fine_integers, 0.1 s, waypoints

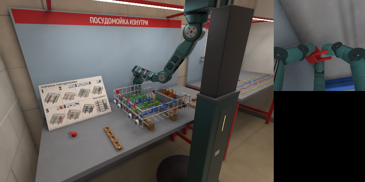R 569 116 58, 12 2 -99, -66 75 -6, 17, tips 0 -18 152, 12 7 151, -16 9 152. Base. Camera -480 731 505, 81 -47 -34, -51 -86 -4
56901,11572,5822,-10747,28182,-317,1713,0,-1776,15184,1227,708,15054,-1616,933,15182,0,0,0

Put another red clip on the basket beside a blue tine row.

55892,14330,9869,-12786,27199,-79,111,-100,-979,14885,825,507,14757,-721,136,14686,-14,0,2
